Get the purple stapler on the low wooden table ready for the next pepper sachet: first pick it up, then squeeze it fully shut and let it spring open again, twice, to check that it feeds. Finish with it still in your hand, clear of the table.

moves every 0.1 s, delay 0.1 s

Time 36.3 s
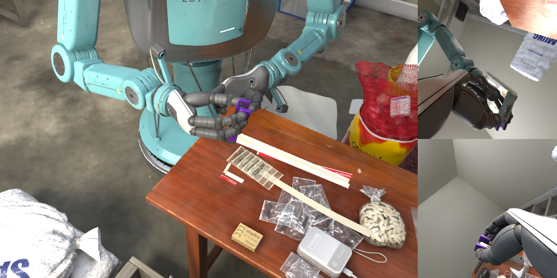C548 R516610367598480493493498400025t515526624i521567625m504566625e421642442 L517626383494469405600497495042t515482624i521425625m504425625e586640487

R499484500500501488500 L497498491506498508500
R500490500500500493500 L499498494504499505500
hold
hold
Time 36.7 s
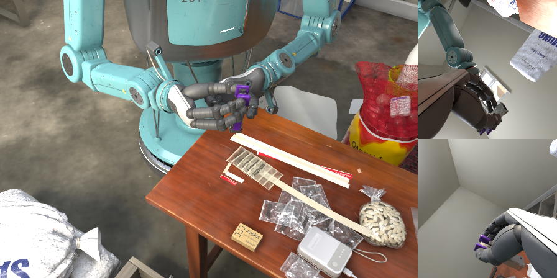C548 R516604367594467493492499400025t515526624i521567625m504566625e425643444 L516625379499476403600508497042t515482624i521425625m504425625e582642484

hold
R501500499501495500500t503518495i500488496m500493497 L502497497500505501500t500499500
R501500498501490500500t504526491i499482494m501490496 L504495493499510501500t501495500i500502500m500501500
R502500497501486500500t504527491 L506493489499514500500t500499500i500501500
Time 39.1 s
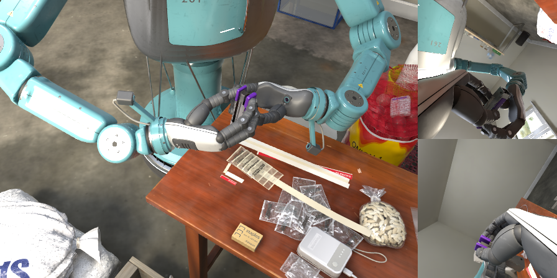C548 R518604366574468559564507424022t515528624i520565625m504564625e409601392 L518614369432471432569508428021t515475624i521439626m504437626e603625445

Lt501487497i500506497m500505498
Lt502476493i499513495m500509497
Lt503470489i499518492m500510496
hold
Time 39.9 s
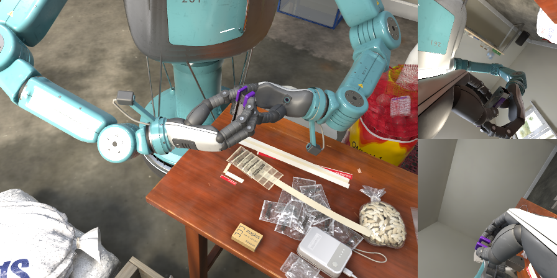C548 R518604366574468559564507424018t514529624i520562625m505562624e408601392 L518614369432471432569508428014t516470624i521441625m505441625e603625445

hold
Rt503528490i500485494
Lt501484495i499510496m500505498
R501499500 Lt500498500i500501500m500501500
Lt500501500i500499500m500499500
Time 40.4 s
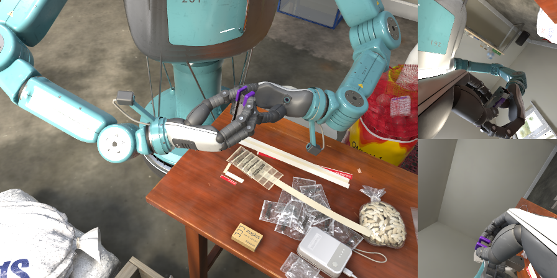C548 R518604366574468559564507424018t515529624i521562625m505562624e408601392 L518614369432471432569508428015t515470624i521441625m505440625e603625445

Lt500501500i500498500m500498500
Lt500501500i500498500m500497500
Lt500501500i500497500m500497500
Lt500504499i500493500m500493500
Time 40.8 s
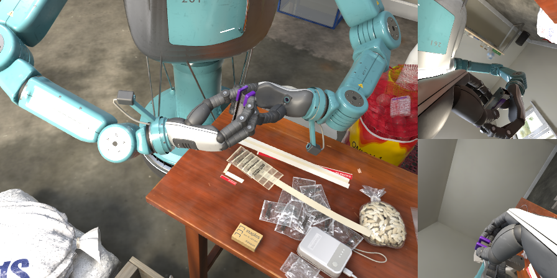C548 R518604366574468559564507424018t515529624i522562625m505562624e409601392 L518614369432471432569508428020t515474624i521439625m505438625e603625445

Lt500504499i500493500
Lt500503500
Lt500500501m499498500
R499500501500502500500 L500501500500498500500t500503500i500494500m499494500
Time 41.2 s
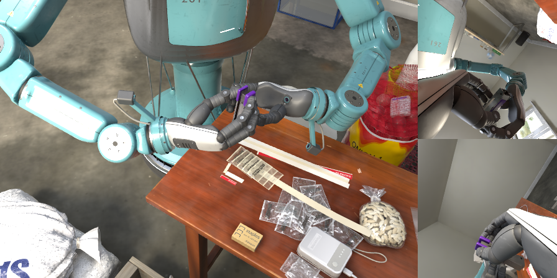C548 R518604366574468559564507424018t515529624i522562625m505562624e409601392 L518614369432471432569508428030t515477624i521432625m505432625e603625445

R498500501500507499500 L499503501500493500500t500503500
R498500502499512499500 L497504502501488500500
R498500502499515499500 L496505503501485500500
R497500502499517499500 L496506503501483500500
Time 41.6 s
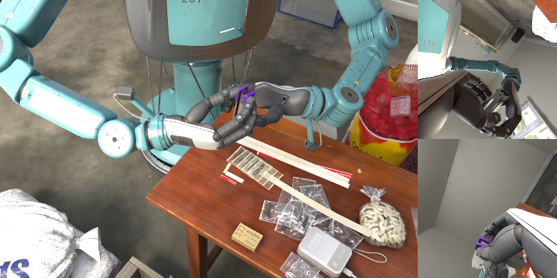C548 R518604366578467553557506418018t515529624i522562625m505562624e406604395 L518615369438472426575508434038t515480624i521426625m504426625e603627449

R497500503498517499500 L496506503501483500500
R498499504498517499500 L496506502502483500500
R499499504499517499500 L496506502502483500500
R498500504499517499500 L496506503501482500500
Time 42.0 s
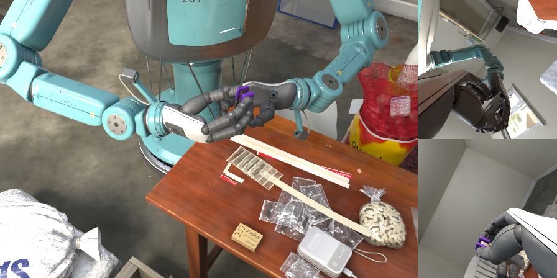C548 R517604366589468533536503407018t515529624i522562625m505562624e404617407 L517618369458474413589509454039t515480624i521426625m504426625e601632458

R498500503498517499500t504528489 L496506503501482500500
R498500503498518499500 L496506502501483500500t500495500i500504500m500504500
R498500503499517499500 L497506502501484500500
R498500503499515499500 L497506502501485500500t500499500i500499500m500499500
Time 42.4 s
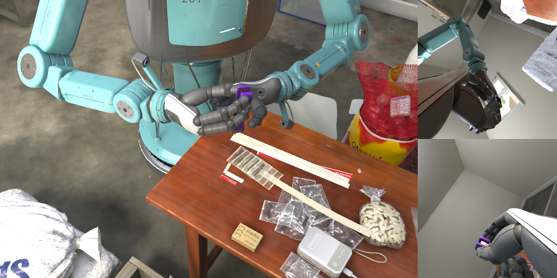C548 R517604367594467511512501401018t515529624i522562625m505562624e412634427 L516620370481475405597509478038t515480624i521427625m504427625e594638467

R499500502499513499500 L498505502501487500500t501493499i500503500m500501500
R499500501499510499500 L499503501501491500500t500499500i500501500
R500500501 Lt501495500i500503500
L499501500500499500500t501487497i499509498m500505499
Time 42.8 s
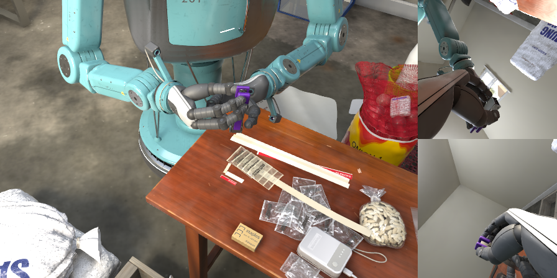C548 R516604367594467494493499400018t515529624i522562625m505562624e425643443 L516622371499476403599509497029t515474624i521430625m504429625e584642474

Lt500499500i500501500m501500500
Lt499505501i500498501m500500501
Lt499506501m500501501
L500499498m500504500
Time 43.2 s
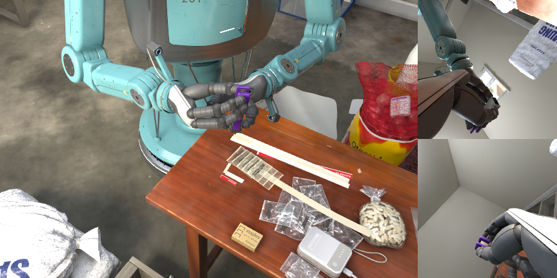C548 R516604367594466493492499400018t515529624i522562625m505562624e426643444 L516623371500476403600509498025t515471624i521432625m504431625e583643474

L500499496m500505500
Lm500505500
Lm500505500
Lm500505500
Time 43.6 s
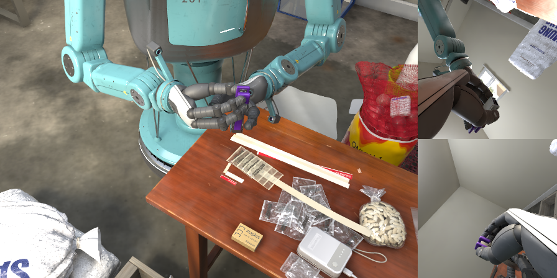C548 R516604367594466493492499400018t515529624i522562625m505562624e426643444 L516622369500476403600509497026t515474624i521431626m504435625e583642473

Lm500503500
Lt501496499i500504499m500501499
Lt501491498i500508498m500502498
Lt501487497i500509498m500504498
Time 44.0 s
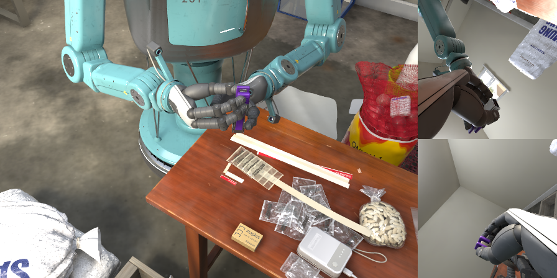C548 R516604367594466493492499400018t515529624i522562625m505562624e426643444 L516622370500476403600509497024t515474624i521432626m504438626e583642473

Lt501490498m500505498
Rt504527490m500489495 Lt501491498i500505499m500507498
hold
Lt501490498m501508498
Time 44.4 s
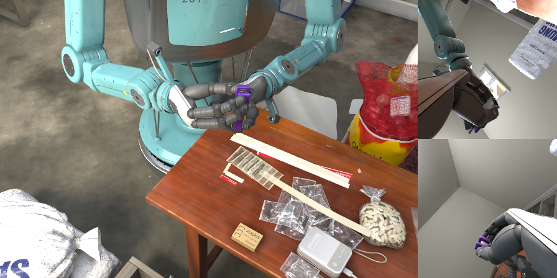C548 R516604367594466493492499400018t515529624i522562625m505562624e426643444 L516622370500476403600509497018t515470623i521437624m504437625e583642473

hold
Rt503517495i499491497m500493497
Rt500503500i500498500m500499500
Rt500499500i500501500m500501500
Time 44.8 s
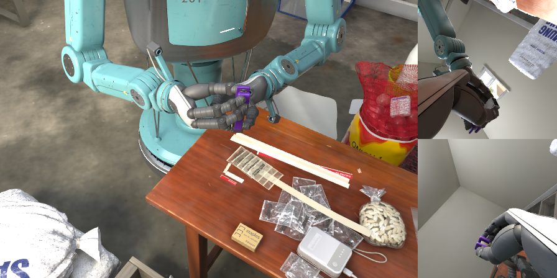C548 R516604367594466493492499400018t515529624i522562625m504562624e426643444 L516622370500476403600509497018t515471624i521438624m505438626e583642473

Rt500499500i500502500m500502500
Rt500499500i500502500m500502500
Rt501498500i500502500m500502500
Rt501494500i500507500m500507500
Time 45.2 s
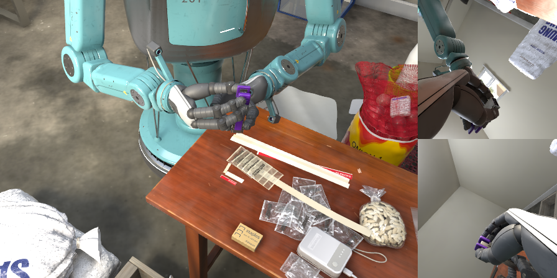C548 R516604367594466493492499400024t515526625i522565625m504565625e426643444 L516622370500476403600509497018t515471624i521438624m505438626e583642473

Rt501490499i500512500m500512500
Rt501490499i500513499m500513499
Rt500493499i499509499m500506500
Rt500499500m500501500
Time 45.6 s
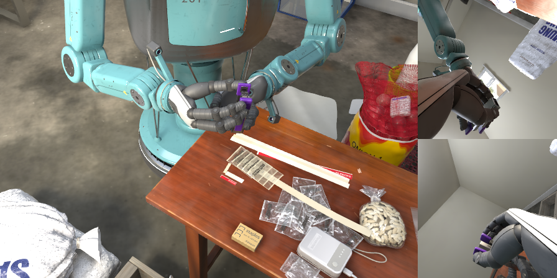C548 R516604367594466493492499400046t515516624i522578625m504576625e426643444 L516622370500476403600509497017t516471624i521438624m505439626e583642473

Rt500502500i499500500m500498500
Rt500503501i500496501 Lt498489497m500506497
Ri500495501
Rm500499500
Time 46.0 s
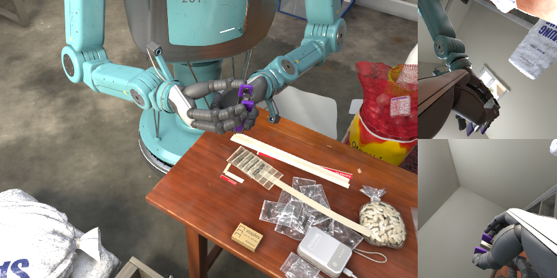C548 R516604367594466493492499400048t516516624i521580625m504577625e426643444 L516623370500476403600509497017t516471624i521438624m505439626e583642473

hold
hold
R500501500i501498500
hold
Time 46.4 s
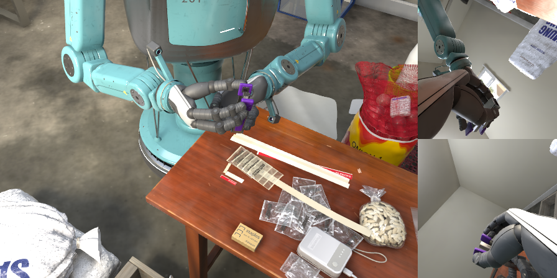C548 R516604367594466493492499400045t516517625i521577626m504577625e426643444 L516622370500476403600509497017t516471624i521438624m505439625e583642473

R500501500
R500501500
R501502500
hold
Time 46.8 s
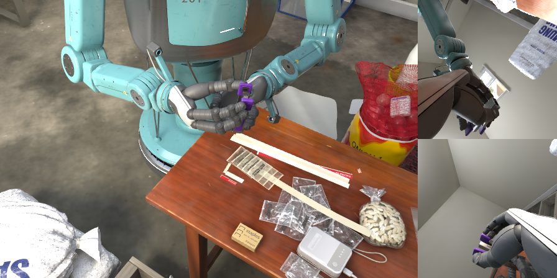C548 R516605367594466493492499400045t516517625i522576626m504577625e426643444 L516622370500476403600509497017t516471624i521438624m505439625e583642473

hold
hold
Rt500505500i499494500m500496501
hold
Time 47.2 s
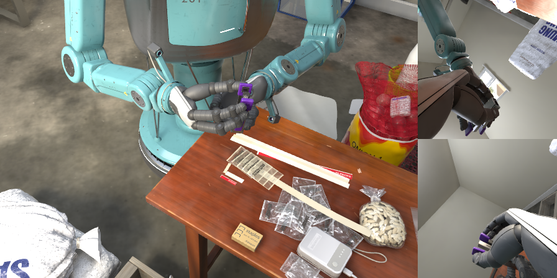C548 R516605367594466493492499400044t516517625i522576626m504576625e426643444 L516622370500476403600509497017t516471624i521438624m505439625e583642473

Rt500502500i499500500m500495501
Rt500499500m500494500
Rm500494499
Rt500506499i500495499m500498499
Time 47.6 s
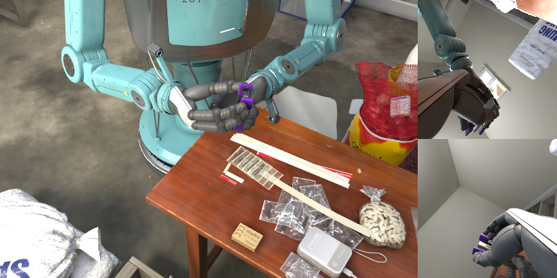C548 R516605367594466493492499400040t515518625i521575626m504571626e426643444 L516622370500476403600509497017t516471624i521438624m505439625e583642473

Rt501519496i500487497m500496498
Rt502529492i500481495m500493497
Rt502528491i500482495m500491497
Rt501525492i500482495m500491497
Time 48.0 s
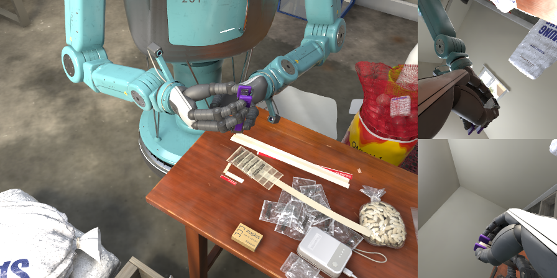C548 R516605367594466493492499400025t516528623i521568624m504567624e426643444 L516623370500476403600509497017t515471624i521438624m505438626e583642473

Rm500491497 L500499500t498490497
Rt501525492i499482495m500491498
Rt502525491i499483495
Lt498491498m500505498
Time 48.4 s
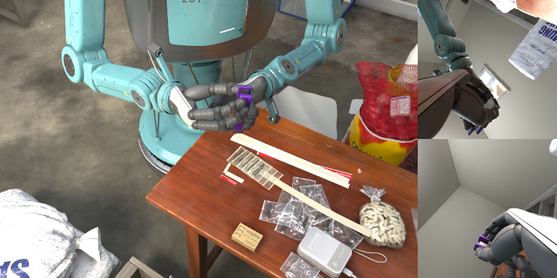C548 R516605367594466493492499400023t516528624i521566625m504566625e426643444 L516622369500477403600509497017t515471624i521438624m505438626e583642473

Lt499496499i500502499m500502499
Lt500501500i500499500m500499500
Lt500501500m500499500
Lt500502500i500498500m500498500
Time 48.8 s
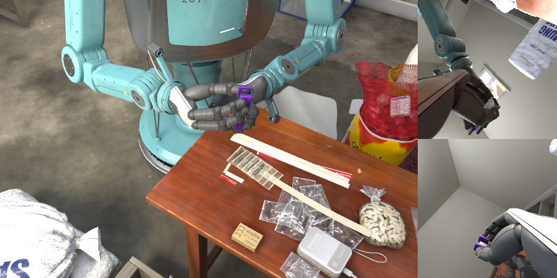C548 R516605367594466493492499400023t516528624i521566625m504565625e426643444 L516622370500476403600509497020t516472624i521437624m504437626e583642473

Lt500502500i500497500m500498500
Lt500503500i500496500m500497500
Lt500502500m500494500
Li500498501m500495500
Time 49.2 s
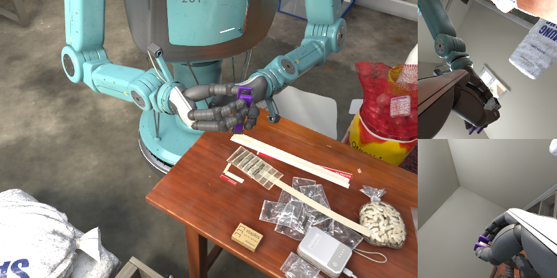C548 R516605367594466493492499400023t516528624i521566625m504566625e426643444 L516622370500476403600509497026t515475624i521434624m504434626e583642473

Li500498501
Lt500502500i500497500
R500500499500496500500 L501499500500504500500t500506500i500494500m500495499
R500500498501491500500 L502497499500509500500
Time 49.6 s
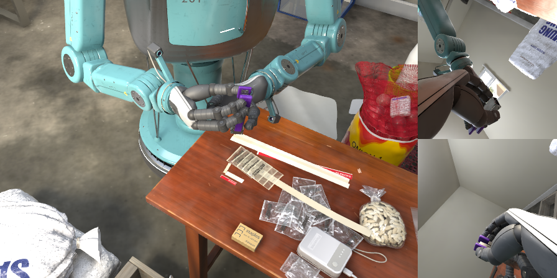C548 R516605367594466494493499400023t516528624i521566625m504566625e426643444 L516622370499476403599510497031t515476624i521431625m504430626e583642473

R501500497502487501500m500491496 L502496498499513500500
R501499497502484501500 L503495498499516500500m500499500
R501499497501483501500 L503494498499517500500
R501500496502482501500 L504493498499517500500
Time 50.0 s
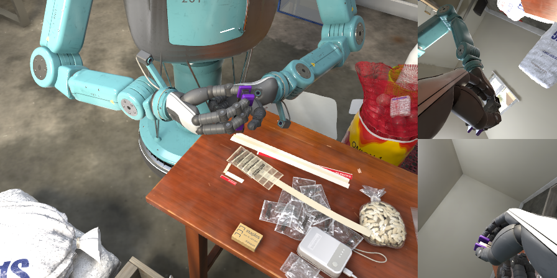C548 R517605367594467511513501401022t516528624i521566625m504565625e414636430 L516620369480475405597509477040t515481624i522426625m504426625e593638467

R501500497502482501500 L504494498499518500500
R500500496502483501500 L504494497499518500500
R501500496501483501500 L504494497498518500500
R502500496501483501500 L504494498498517500500t500498500i500501500m500501500
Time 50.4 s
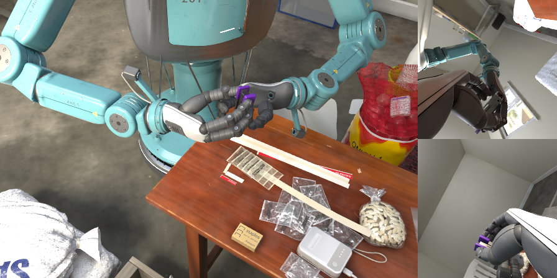C548 R517605366588467533537504407022t516528624i521566625m504565625e404618408 L517618368457474413588509454040t515481624i521426625m504426625e601632458

R502500497501483501500 L504494498499517500500t500495500i500504500m500504500
R502500498502484501500 L503494498499516500500m500504500
R502500499502485502500 L503495498499514500500t500496500i500504500m500504500
R502500499501488501500 L503496498499511500500t500497500i500504500m500504500
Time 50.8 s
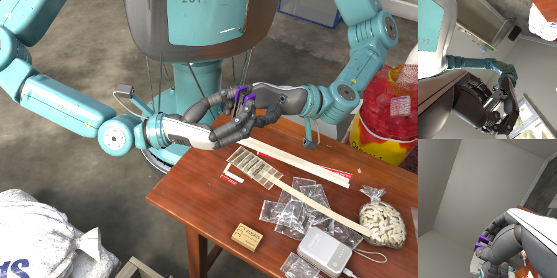C548 R517605366578467552557506418022t516528624i521566625m504565625e405604395 L518615368438472427575508434032t515477624i521430625m504429625e603627449

R501500499500493501500 L502497499499507500500t500497500i500504500m500504500
Lt500497500i500504500m500504500
R501499501500499500500 Lt500497500i500504500m500504500
R501500501 Lt500497500i500504500m500504500
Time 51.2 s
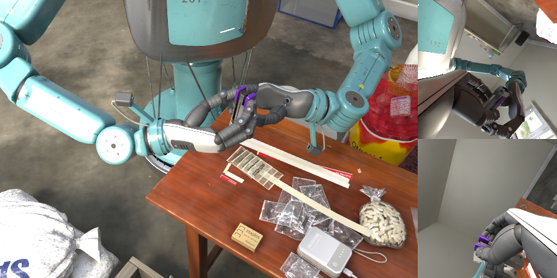C548 R517605366574467559564507424022t516528624i521566625m504565625e408599391 L518614368432471432569507428024t516473624i521434625m504434625e603625444

Lt500496500i500504500m500504500
Lt500499500i500505500m500499500
Lt500493498i499504498m500502499
Lt501482494i499511496m500506497
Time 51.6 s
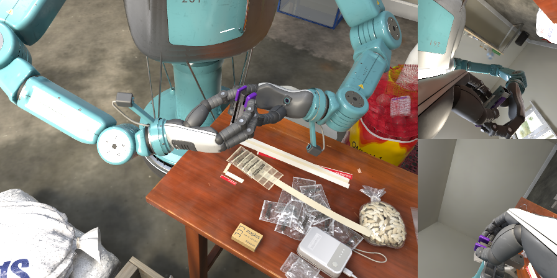C548 R517605366573467559565507424022t516528624i521566625m504565625e409600391 L518614368432471432569507428020t516472624i522438626m504436625e603625444

Lt503472489i499517493m500509496
Lt503473489
Rt501524491m501491496 Li499518493m500509497
Rt501525491i499482494m501489496 Lt502475490
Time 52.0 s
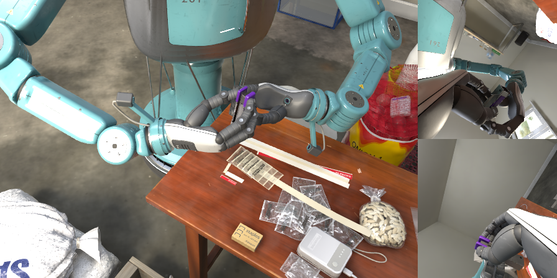C548 R517605366573467559565507424018t516530623i521564624m504564624e409600391 L518614368432471432569507428014t516468623i522439625m504438624e603625444

Rt500519494i499486496m501491497 Lm500509497
Rt500516496i499488497m500492498 Lt501485495i499511496m500505498
Lt500497499i500502499m500501499
Rt501518495 Lt500501500i500499500m500499500
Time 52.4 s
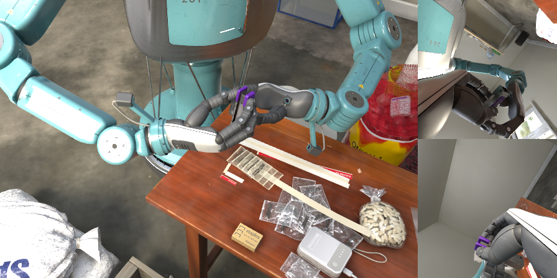C548 R517605366573467559565507424019t515529624i520563625m504563624e409600391 L518614368432471432569507428015t515468623i521439625m504438625e603625444

Lt500501500i500498500m500498500
Lt500501500i500498500m500498500
Lt500502500i500498500m500497500
Lt500503500i500497500m500497500
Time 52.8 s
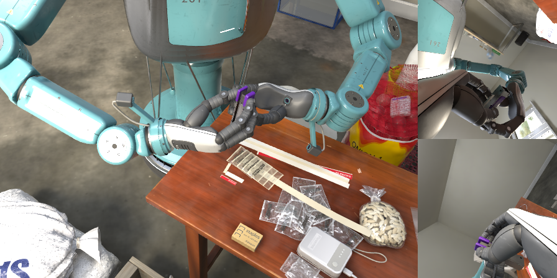C548 R517605366573467559565507424019t515529624i520562625m504563625e409600391 L518614368432471432569507428020t515471624i521436625m504436624e603625444

Li500497500
Lt500503500i500497500m500498500
Lt500502501m500498501
R500500500500502500500 L499500500500499500500t500506501i500495501m500495501
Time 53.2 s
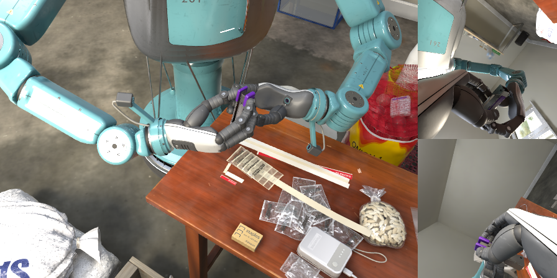C548 R517605366573467559565507424019t515529624i520562625m504563625e409600391 L518614368432471432569507428026t515474624i521433625m504433625e603625444

R499500501499507500500 L498502501501494500500t500506501i500494501m500494501
R498499502499511499500 L497504502501489500500t500505500m500495500
R498499502499515499500 L497505502501485500500i500497500
R498499502498517499500 L496506502501483500500
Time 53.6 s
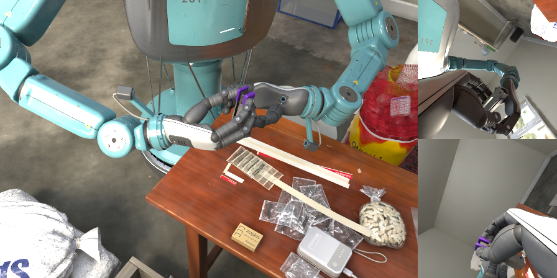C548 R517605366579467551556506417019t515529624i520562625m504563625e406602394 L518615368440472425576508436038t515480624i521427626m504427625e603626448

R498500503498517499500 L496506503501483500500
R498500504498517499500 L496506503502483500500
R499500504499517499500 L496506502502482500500
R499499504498517499500 L496506503501482500500
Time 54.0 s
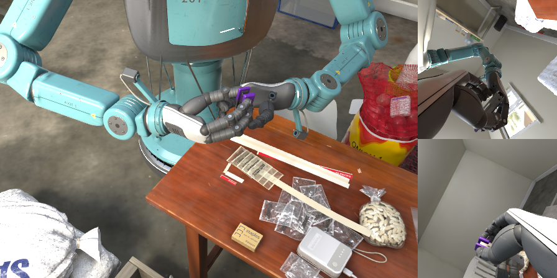C548 R517605366589468531534503406019t515529624i520562625m504563625e403615406 L517618368460474412590509457039t515480624i521426626m504426625e602631457

R499499503498518499500 L497506503501483500500
R498500503498518499500 L497506502501483500500t500495500i500505500m500505500
R498501503499517499500i500490496 L497506502501483500500t500494499i499505499m500502499
R498501502499515499500 L497506502501485500500t500499500i500502500m500501500
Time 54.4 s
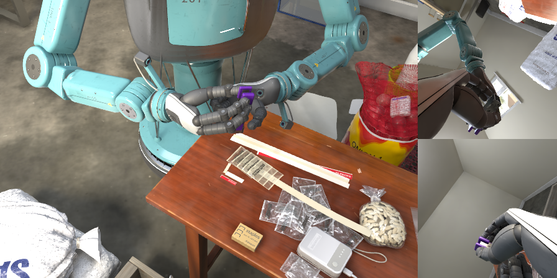C548 R517605367594467509510501400019t515529624i520562625m504563625e412634426 L516621369483475404598509481035t515478624i521428626m504428625e595637465

R499500502499513499500 L497505502501487500500t500497500i500503500m500501500
R500500501499510499500 L498504501501490500500t501488498i500509498m500505499
R500500501 Lt500499500i500501500m500502500
R500500500500502500500
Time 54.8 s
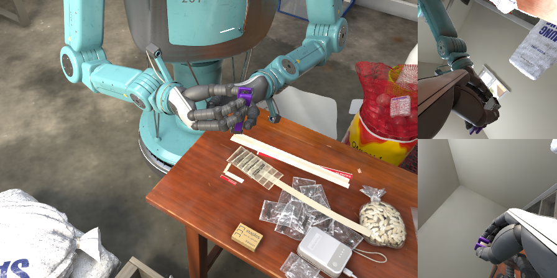C548 R516605367594467494493499400019t515529624i521562624m504563625e425643443 L516622370500477403600509498022t516471623i521435624m504431625e584642473

Lt499506501i500495501
Li500498500
Lt500500501i500502500m500501500
Lt500495500i500505500m500505500
L500500499
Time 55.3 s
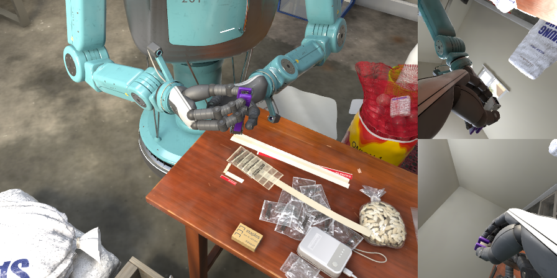C548 R516605367594467493492499400019t515529624i521562624m504563625e427644445 L516622370500477403600509498030t515476624i521431625m504431625e584642473

Lt500494500i500505500m500505500
Lt500495500i500505500m500505500
Lt500501500i500505500m500505500
Lt500498499i500502499m501500500
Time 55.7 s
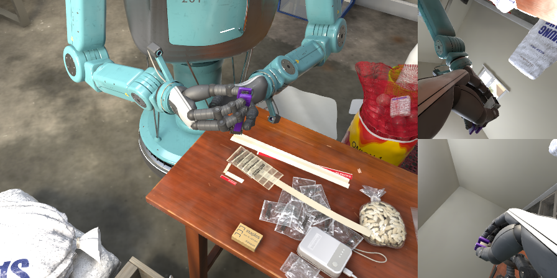C548 R516605367594467493492499400019t515529624i521562624m504563625e427644445 L516622369500477403600509498019t515471625i521436626m504436625e584642473

Lt501491497i500504498m500500499
Lt502485496i500505498m500501499
Lt502485496i499507498m500503498
Rt501511497i500494498m500496498 Lt501487497i499508498m500504499
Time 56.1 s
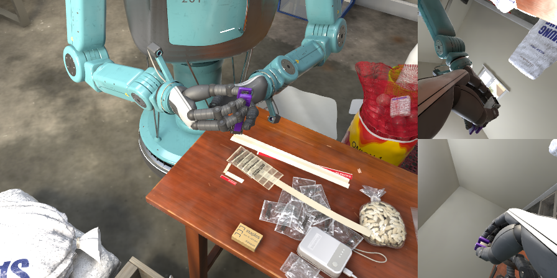C548 R516605367594467493492499400019t515529624i521562624m504563625e427644445 L516622369500477403600509498018t515470624i521437625m504437625e584642473

Rt500502500i500499500m500499500
Rt500499500i500501500m500501500
Rt500499500i500501500m500501500 Li500509497m500504498
Rt500498500i500502500m500502500
